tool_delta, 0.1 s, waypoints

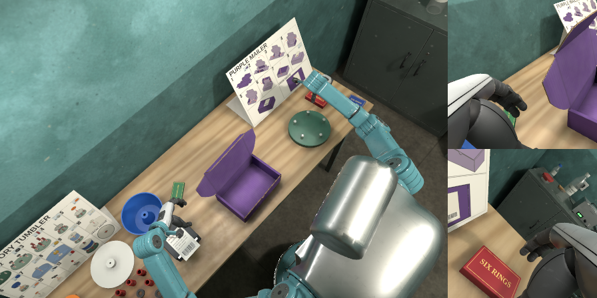R 295 1184 859, 1 100 -1, 67 0 75, 81, tips 15 -1 125, 21 95 126, 4 95 125. L -262 1087 302, 47 87 17, 34 0 -94, 62, tips 15 -8 124, 21 -85 126, 4 -85 126. Base. Camera 2067, -10 89 45, 99 11 0

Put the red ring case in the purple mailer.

R509512526500500500498t500502500i500499500m500499500 L500500500500500500499t500500500i500500500 B499500500
